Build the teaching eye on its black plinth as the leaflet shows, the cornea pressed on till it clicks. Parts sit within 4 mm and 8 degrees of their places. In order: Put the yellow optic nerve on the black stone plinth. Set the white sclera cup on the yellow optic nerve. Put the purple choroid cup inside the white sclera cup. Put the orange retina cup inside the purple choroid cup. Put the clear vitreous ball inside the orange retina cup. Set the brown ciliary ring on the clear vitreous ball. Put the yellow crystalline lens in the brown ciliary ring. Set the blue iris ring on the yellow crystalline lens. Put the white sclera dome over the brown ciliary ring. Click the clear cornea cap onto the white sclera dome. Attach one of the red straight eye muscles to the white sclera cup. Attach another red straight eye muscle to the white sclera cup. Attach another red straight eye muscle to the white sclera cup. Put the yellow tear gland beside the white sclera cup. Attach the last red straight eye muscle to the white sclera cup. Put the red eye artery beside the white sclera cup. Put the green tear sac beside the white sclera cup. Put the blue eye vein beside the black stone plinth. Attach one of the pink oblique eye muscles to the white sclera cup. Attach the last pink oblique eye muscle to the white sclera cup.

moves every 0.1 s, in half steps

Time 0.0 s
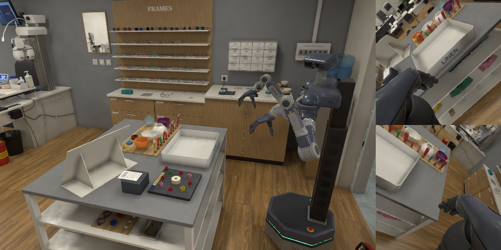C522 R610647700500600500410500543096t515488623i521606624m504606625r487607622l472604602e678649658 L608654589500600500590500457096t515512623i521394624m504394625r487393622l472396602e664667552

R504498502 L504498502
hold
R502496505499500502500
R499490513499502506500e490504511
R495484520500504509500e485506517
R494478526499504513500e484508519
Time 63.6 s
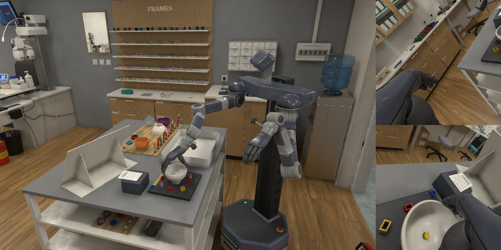C522 R479690546501600494403500475096t516476617i521613620m504610624r488605622l472603603e516635634 L576658519483598486573522564096t515512623i521394624m504394625r487393622l472396602e634684533

R500504504t500501501i500498501m500499500r500499500
Rt500499499i500501499m500501499r500501499l500501499
R502498504t501498498i500502498m500503498r500503499l500502499
R502478502t501497498i500503498m500504498r500504498l500504498e500486498
R500458504t501495496i500506496m500507495r500509495l500509494e496472500
R500456516t498491491i500512490m500514489r500518487l499517486e492478510 Le500500502
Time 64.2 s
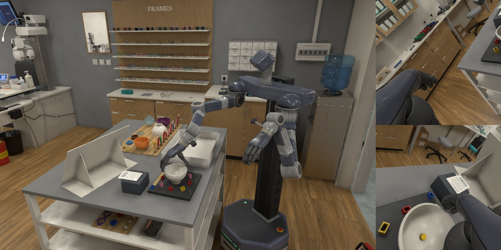C522 R479685546501600494403500475096t518470613i521619617m504617620r488613618l472608600e516632635 L576658519483598486573522564096t515512623i521394624m504394625r487393622l472396602e634684533

R496466530500502500500t498493492i500511490m500511490l497518483e488490524
R490474556t498497496i500508493m500510492e478492548
R488480580500504500500t499500499m500505496r500507495e472496570
R486482596e472496586
R484482602502504500500e478496590
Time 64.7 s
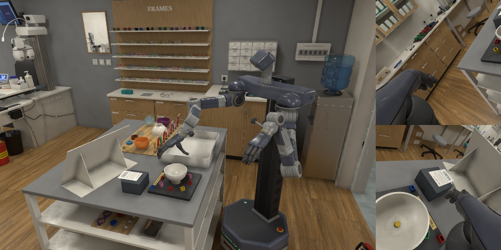C522 R476679565500600494403499478096t515464607i521629608m503629609r488629606l470622587e509630651 L576658519483598486573522564096t515512623i521394624m504394625r487393622l472396602e635684534

R484484606502506500500e484494592 Le498500494
R486486606e490498592
R484488604502504498500e498500594
R484488604502506498500e504496590 Le498500500
R486490606e510496592
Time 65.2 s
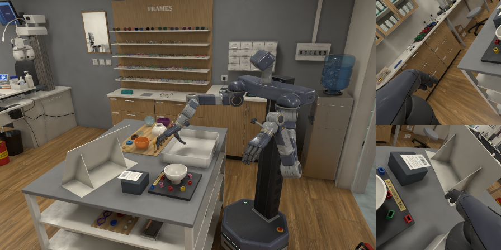C522 R472675594500600495402499483096t515464607i521629608m503629609r488630606l470622587e507628677 L576658519483598486573522564096t515512623i521394624m504394625r487393622l472396602e635684534

R486490604502504500500e516498590
R484488604502506500500e522498586
R484490604502506498500e528498586
R484492604500504498500e534504582
R484492604500504500500e538504576
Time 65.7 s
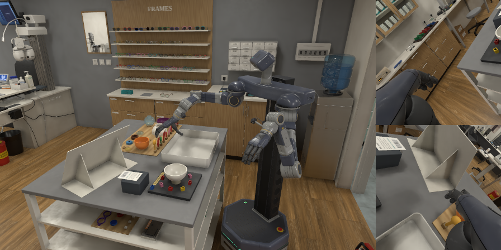C522 R467673622500600496401500487096t515464607i521629608m503629609r488630606l470622587e515628702 L576658519483598486573522564096t515512623i521394624m504394625r487393622l472396602e634684534

R486492604502506500500e542498574
R486492604502506500500e546498570
R486494602502504500500e550504566
R484494604502504500500e552506560
R484496604500506500500e552502554
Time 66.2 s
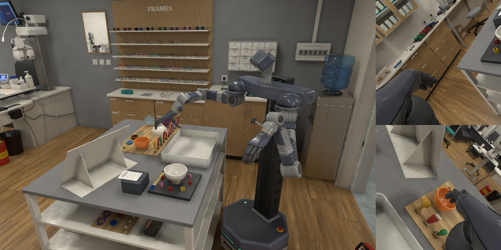C522 R462671651500600497400500492096t515464607i521629608m503629609r488630606l470622587e528629721 L575658519483598486573522564096t515512623i521394624m504394625r487393622l472396602e634684534

R486496604500506500500
R486496604502504500500
R486496604502506500500
R486498602e546506530
R486500602500506500500e542500526
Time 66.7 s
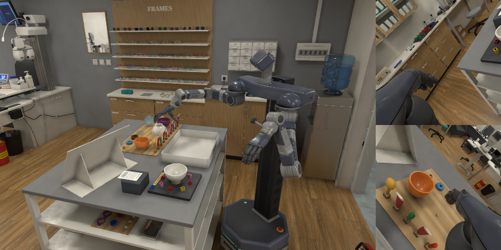C522 R458671680500600498400500496096t515464607i521629608m503629609r488630606l470622587e542631733 L575658519483598486573522564096t515512623i521394624m504394625r487393622l472396602e634684534

R484500604502506500500e538502522
R484502604502504500500e534506518
R486502604502504500500e530508514
R486502602500506500500e524510510
R486504602500506502500e520508508
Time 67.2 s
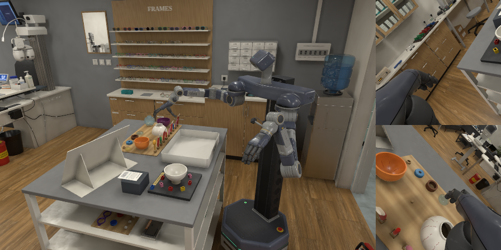C522 R453672708500600498400500501096t515464607i521629608m503629609r488630606l470622587e551633737 L575658519483598486573522564096t515512623i521394624m504394625r487393622l472396602e634684534

R486508604502506502500e514504506
R486508602502506500500
R486510602502504500500
R486516600502504502500
R486520600502506502500e486504494
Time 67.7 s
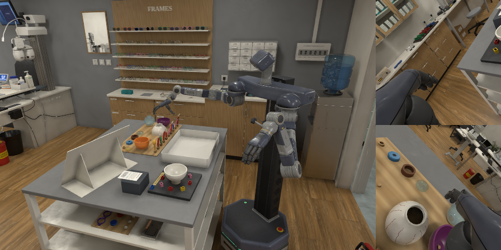C522 R448676737500600499400500506096t515464607i521629608m503629609r488630606l470622587e552635737 L575658519483598486573522564096t515512623i521394624m504394625r487393622l472396602e634684533

R486526596
R488530590502504500500
R492538574502504500500
R494540558502504502500
R496542536
